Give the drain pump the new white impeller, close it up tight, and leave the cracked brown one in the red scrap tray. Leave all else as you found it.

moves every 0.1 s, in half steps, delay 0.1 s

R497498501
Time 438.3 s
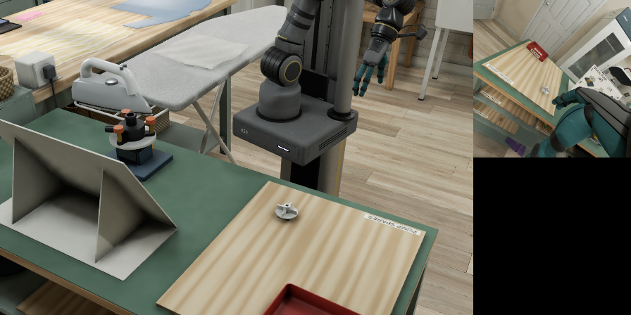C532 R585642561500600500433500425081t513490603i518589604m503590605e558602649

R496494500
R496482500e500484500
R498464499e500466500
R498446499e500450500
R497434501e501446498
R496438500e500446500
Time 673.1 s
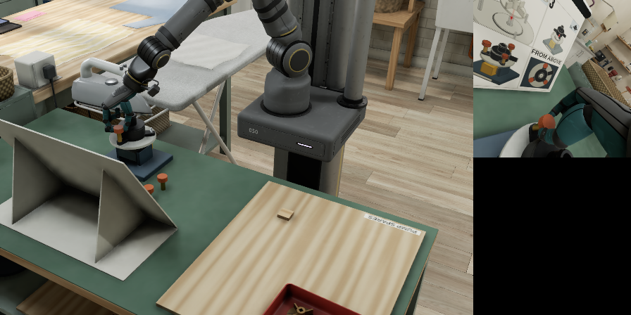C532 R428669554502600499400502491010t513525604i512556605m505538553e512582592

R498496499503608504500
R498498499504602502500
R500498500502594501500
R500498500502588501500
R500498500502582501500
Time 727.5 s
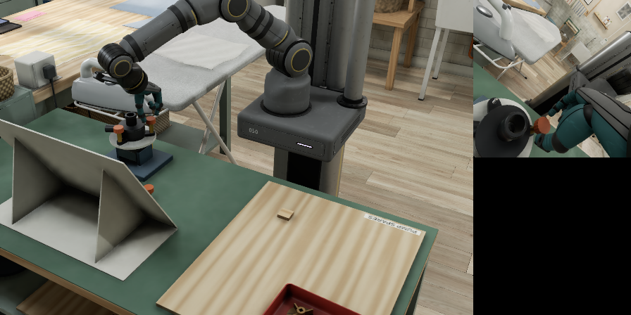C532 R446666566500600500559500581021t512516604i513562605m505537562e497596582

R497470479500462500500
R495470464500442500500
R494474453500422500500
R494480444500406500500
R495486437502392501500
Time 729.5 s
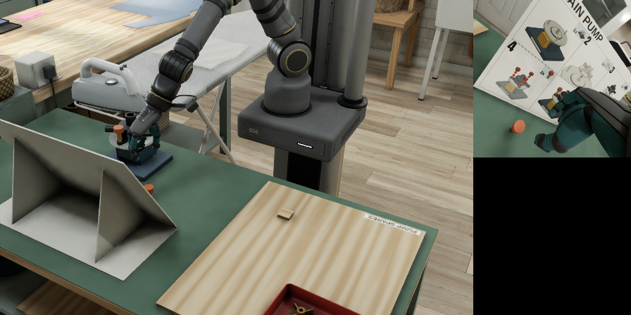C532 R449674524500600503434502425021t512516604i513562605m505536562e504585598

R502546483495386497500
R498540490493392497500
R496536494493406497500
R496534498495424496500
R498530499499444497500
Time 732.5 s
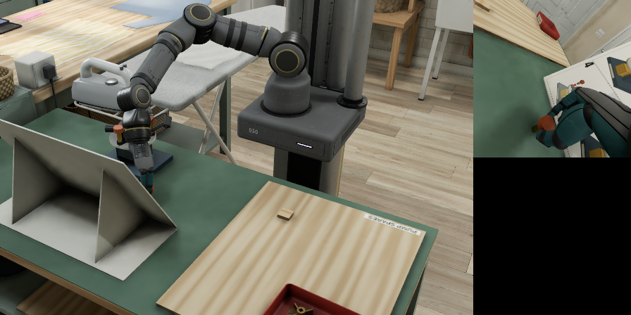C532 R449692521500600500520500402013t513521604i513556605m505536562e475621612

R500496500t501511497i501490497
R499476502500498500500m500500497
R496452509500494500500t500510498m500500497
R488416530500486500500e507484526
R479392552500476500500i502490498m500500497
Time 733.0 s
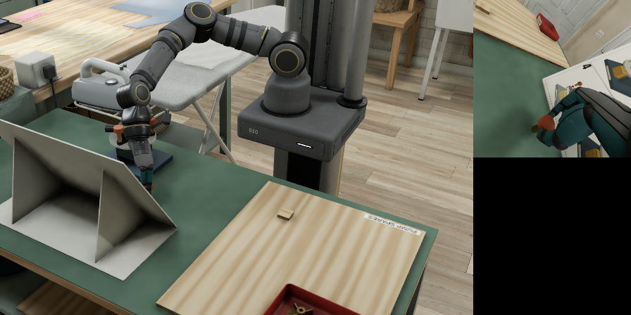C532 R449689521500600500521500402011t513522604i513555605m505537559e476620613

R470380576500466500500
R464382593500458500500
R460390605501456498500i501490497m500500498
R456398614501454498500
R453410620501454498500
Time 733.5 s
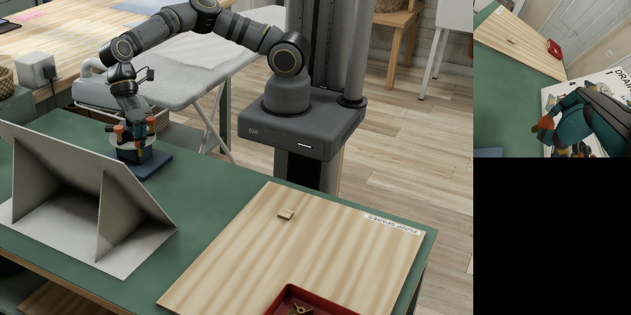C532 R442664539499600500546500411011t513522604i513555605m505537555e479616621

R450424627501454498500m500501498
R449450633501456498500
R448478635503456499500
R456522614503456499500
R468556584503458499500
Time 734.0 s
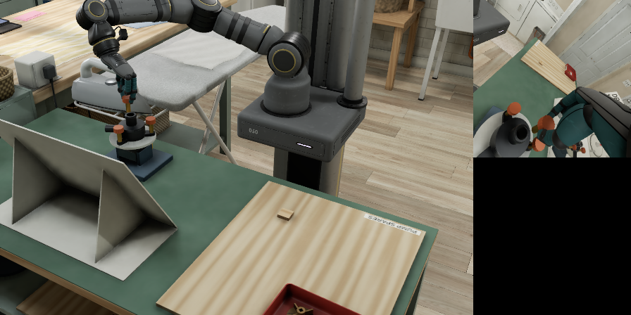C532 R432652567500600499572500431011t512522604i513555605m505538553e478618620

R481570549503466499500
R491562522502474501500
R498538508
R501518503502492501500
hold
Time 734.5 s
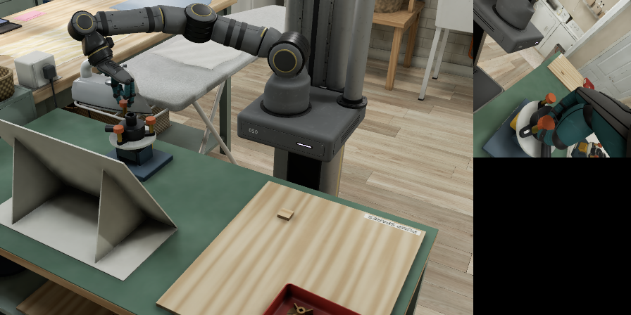C532 R428663576500600500585500447011t512522604i513555605m505538553e476623618

hold
hold
R501504498
R501508498
R501510498
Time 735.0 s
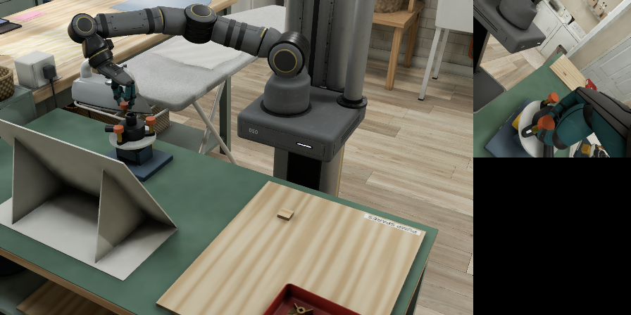C532 R429664576500600500585500447011t512522604i513555605m505538553e476623618

R500510500
R500508500
R500508500
R501506498e499512506
R501506498e498508504
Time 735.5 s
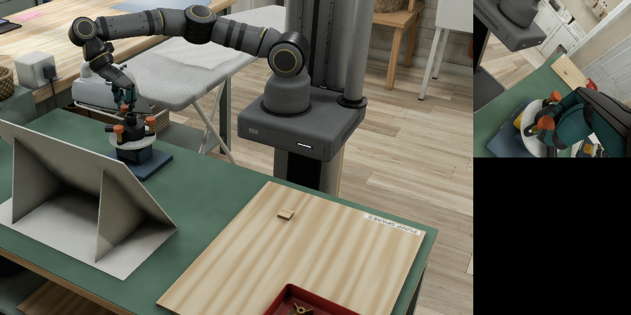C532 R428666576500600500585500447011t512522604i513555605m505538553e475624619

Re498508504
R500502500
hold
hold
hold
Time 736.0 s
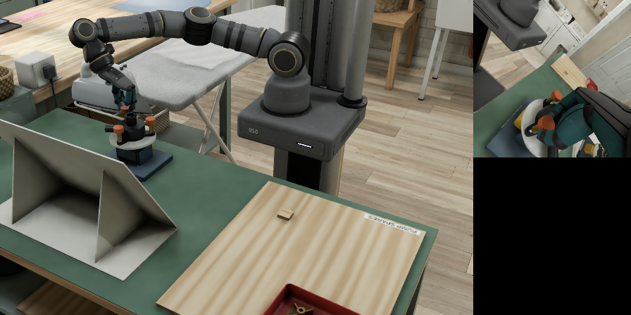C532 R429667576500600500585500447011t512522604i513555605m505538553e475625619

R500504500t502512497i502489497
R498506499t502513496i502488496
R498510499t502514496i502487496
R499508497500504500500
R501506498500522500500
R500504500500546500500
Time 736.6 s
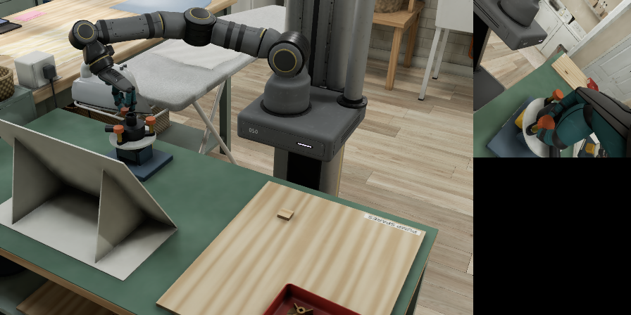C532 R428668576500600500584500446011t513523604i513555605m505538553e475626620

R500500500500580500500
R498500499500606500500
R500500500500624500500
R500500500497630501500e576446604
R500500500497630501500
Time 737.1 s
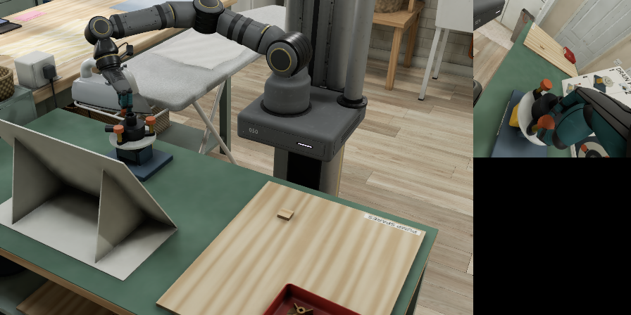C532 R428668576500600501543501410011t513523604i513555605m505538553e482620636

R500500500497630501500
R500500500500632500500
R500500500500632500500
R500504500500632500500
R502506501499630502500
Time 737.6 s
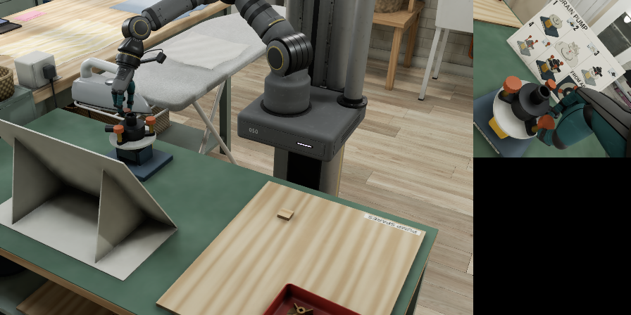C532 R428668576501600501443501418011t513523604i513555605m505538553e503594638

R501502503499620502500e573396326
R499498502501610503500
R499496502499604502500
R499496502501610503500
R499496502501620503500
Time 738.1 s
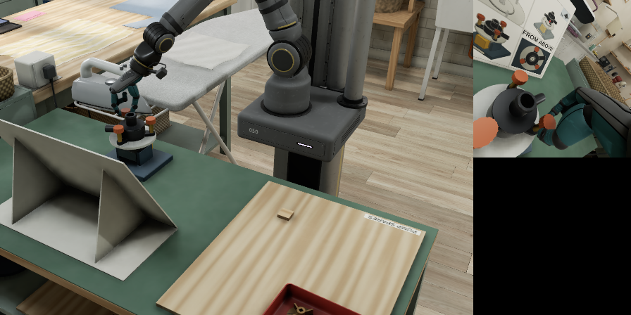C532 R429669576502600500402502480010t513524604i513555605m505538553e513580611

R497496501503628504500
R497496501503630504500e448530457
R500496500504630502500
R500498500502630501500
R500498500502632501500
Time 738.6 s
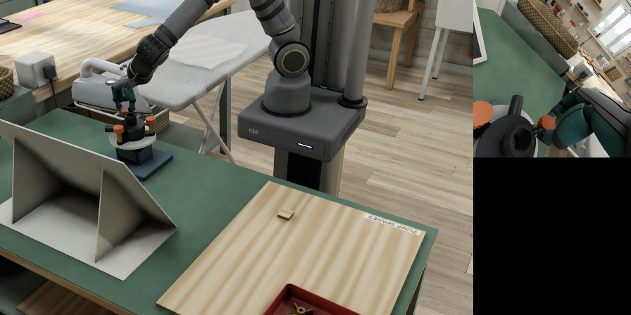C532 R428669576500600499424501565011t513523604i513554605m505538553e507583599

R500498500502630501500
R501498498503630499500e424578459
R501498498501624498500
R501498498501604498500
R501498498500578500500
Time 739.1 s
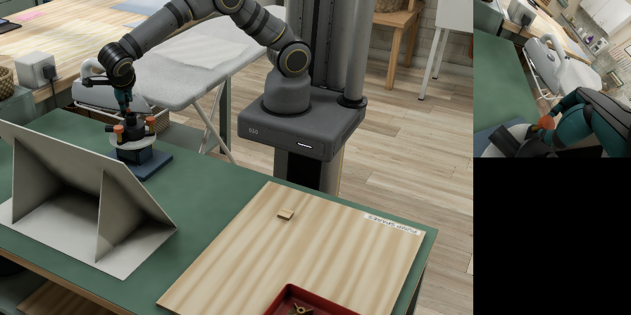C532 R428669576500600500509500600011t513523604i513554605m505538553e491598590

R501498498500544500500
hold
hold
hold
Rt501509498i501491497
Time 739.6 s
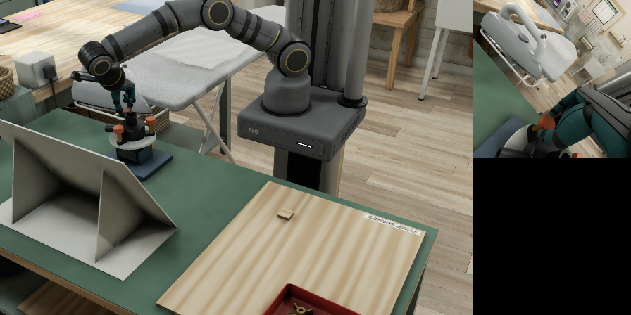C532 R428669576500600500543500590011t513523604i513555605m505538553e486605588

R500498500500494500500t500502500i500498500
R500498500500478500500t500499500i500501500
R500498500500454500500t500498500i500501500
R500498500500422500500t500498500i500502500e538446518
R500498500500394500500t500498500i500502500
R500498500500378500500t500498500i500502500
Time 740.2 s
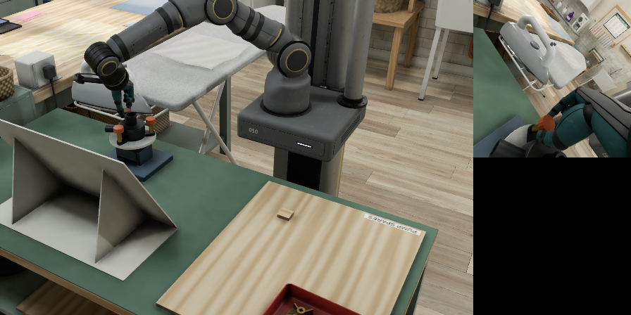C532 R428669576500600500514500599015t513520604i513557606m505538553e492597590

R500498500500372500500i500502500
R500498500500370500500m500499502
R500500500500370500500m500500505
R500500500500370500500m500500505
R501500498500372500500m500500505
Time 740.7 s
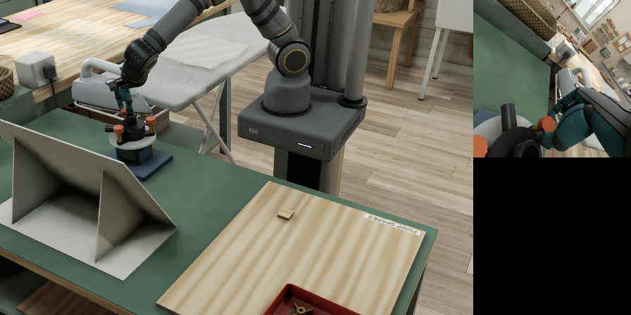C532 R428669576500600500435500576017t512519604i513560606m505537555e504585597

R500498500500376500500m500500505e552472549
R500500500498378499500m500500502
R500500500498386499500m500500502
R497502501497396501500m500500502
R496500500497400501500
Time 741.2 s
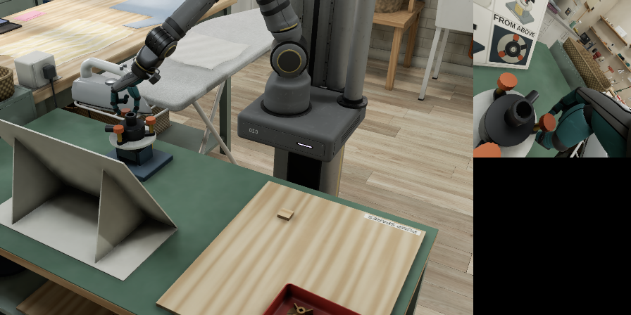C532 R429669576501600501401501486017t512519604i513560606m505537561e514579610

R496500500496392498500e441562663
R495494497496382498500
R493488501494374499500
R493488501494372499500
R495494502495370497500
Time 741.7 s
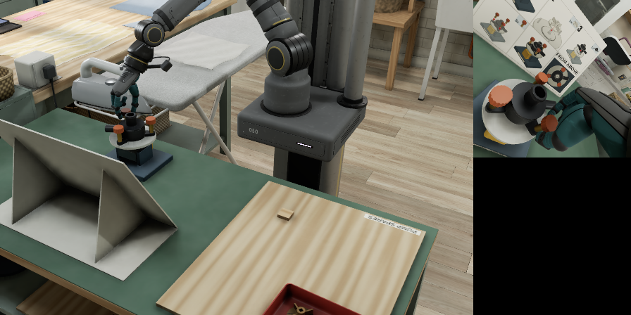C532 R429669575500600502444502417017t512519604i513560606m505537562e500599642

R497498501496370498500
R500502500497370496500
R500502500499370497500e414590434
R501502498500370496500
R501502498500374496500
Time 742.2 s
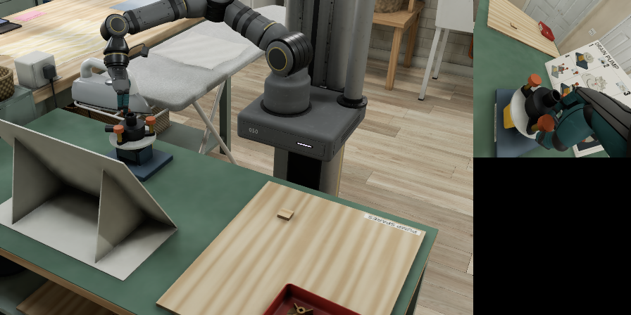C532 R428668576498600500535501406017t512519604i513560606m505537562e482621636

R503500499500394496500
R503500499502418496500
R503500499501452498500
R503500499
hold
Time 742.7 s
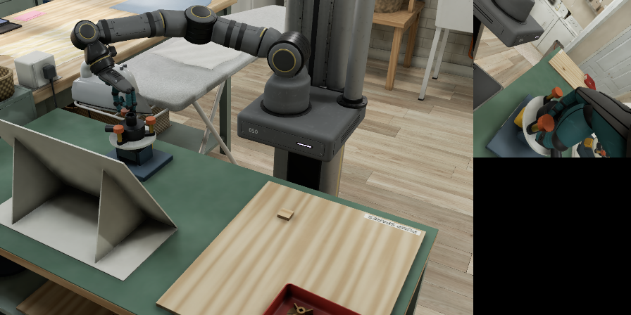C532 R428669576500600499584500446017t512519604i513560606m505537562e475625620

hold
hold
Rt500503500i500496500
R500498500t500505500i500494500
Ri500494500
Rt500504500
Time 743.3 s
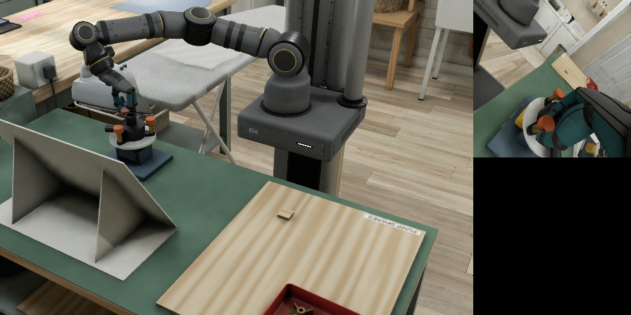C532 R428668576500600500585500447013t513521604i513557606m505537562e475625620

R501498498502502501500i501494498
R501500498502506501500t501508498i501489497m500500497
R500500500500524500500t501513496i502485495
R500500500500546500500
R497498501500580500500t501514496i502485495m500500497e530484586
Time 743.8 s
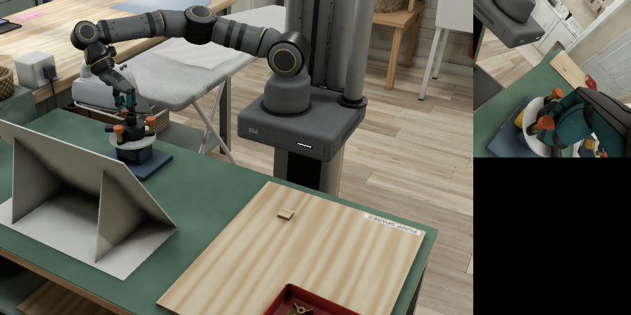C532 R428668576500600500578500438011t512523604i513555605m506537560e476624623

R500498500500606500500t502514497
R499498502500624500500m500500497
R500498500498630499500m500500497
R499500502497630501500
R500500500497630501500
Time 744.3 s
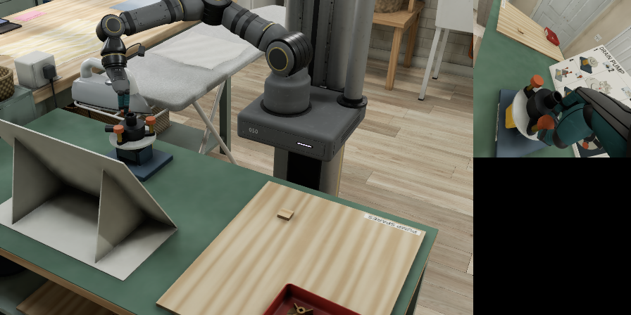C532 R428668576500600501505501400011t512523605i513555605m506537555e489614643

R500500500499630502500m500500498
R500500500500632500500
R502502501500632500500
R502504501500630500500
R501502503499620502500e571404330
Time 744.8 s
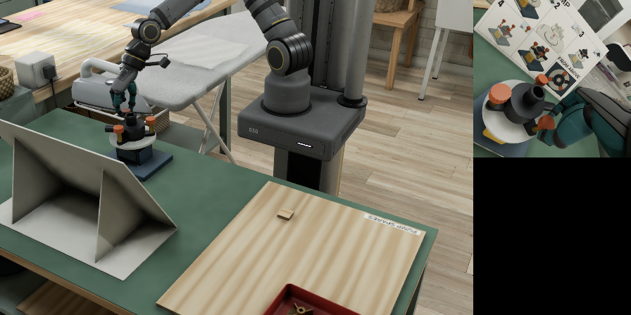C532 R428669576502600501422502438010t511523605i512555605m506537554e507587629

R501498503500610504500
R501496503500604504500
R499494502501610503500
R499496502501618503500
R499496502501626503500e466518455
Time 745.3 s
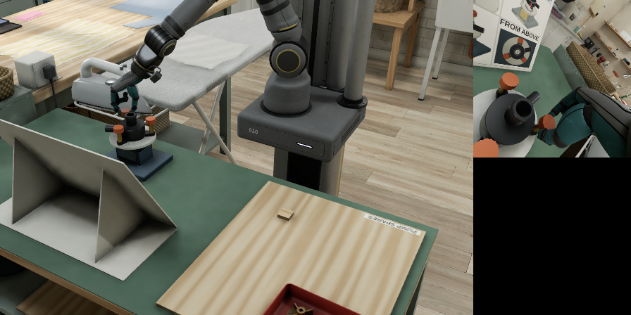C532 R429669576502600500400502505010t512523605i512555605m506537554e514579607

R499496502503630504500
R499496502504632502500
R500496500504630502500
R501498498502630501500t502514495i502487496m500501499
R501498498502630501500
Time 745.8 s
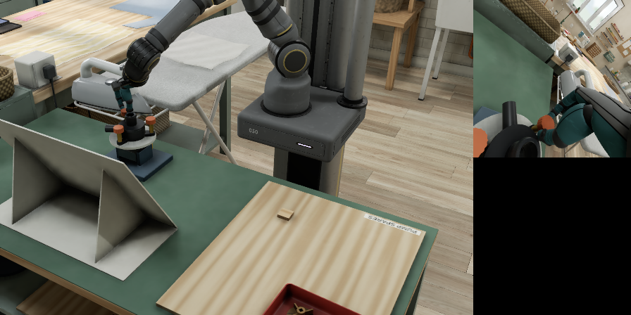C532 R428669576500600500454500589011t512522605i513554605m506537553e501588595

R501498498500630500500e425578462
R501498498500622500500
R501496498500604500500
R501496498501576498500
R501496498501544498500
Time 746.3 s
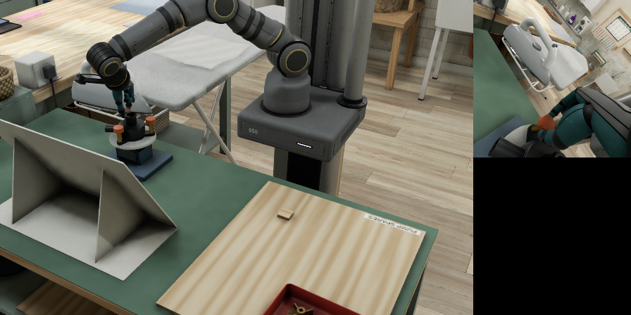C532 R429669576500600500536500593011t512523604i513554605m506538553e488603588

hold
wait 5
R500494500
hold
hold
Rt502509498i501491498
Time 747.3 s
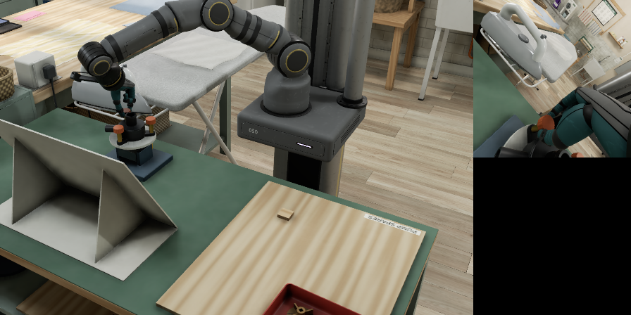C532 R429669576501600501543499590011t512523604i513555605m506538553e486605588

R501494498499496502500t500502500i500498500
R501494498499478502500t500499500i500501500
R500496500500454500500t500498500i500501500
R500498500500420500500t500498500i500501500
R500500500500394500500t500497500i500502500e553430528
R500500500500378500500
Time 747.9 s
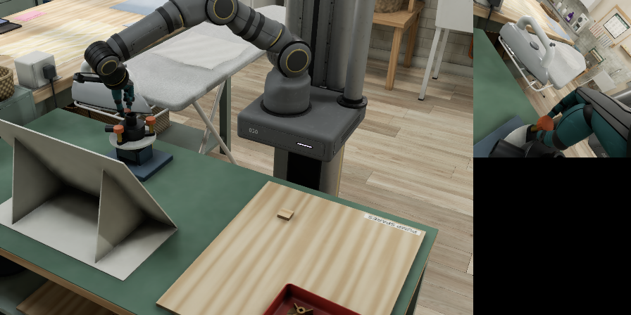C532 R428668576500600500514500599015t512520604i512557606m506538553e492597590

R500500500500372500500
R500498500500372500500i500502500m500499504
R500498500500370500500m500498506
R500498500500370500500m500499507
R500500500500372500500m500500505
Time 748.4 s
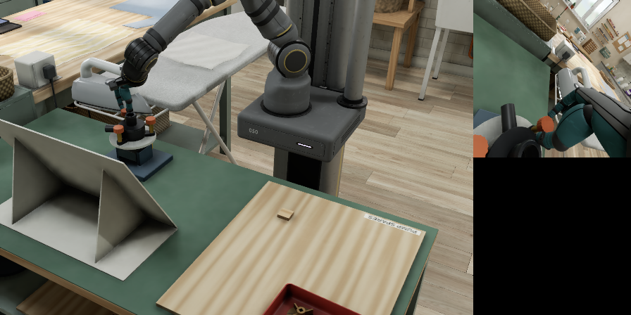C532 R428668576500600500428500569017t512518604i512560606m506536557e508583599

R500500500500376500500m500500502
R501500498498382499500m500500502e532482549
R501500498498390499500
R497500501498398499500m499500502
R495502502498400499500
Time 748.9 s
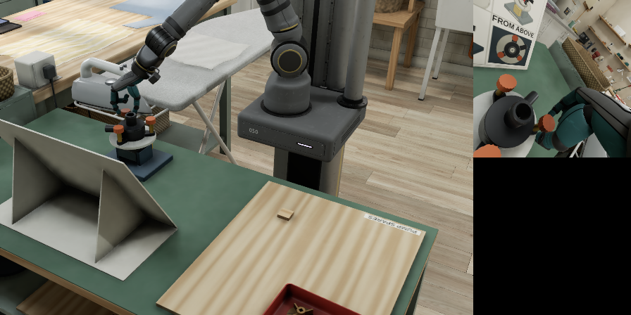C532 R429668576501600501401501488018t512518604i512561606m506536561e514579609

R494502499498394499500e446556654
R495496497496382500500
R494488499494374499500
R495486502494372499500
R495492502495372497500
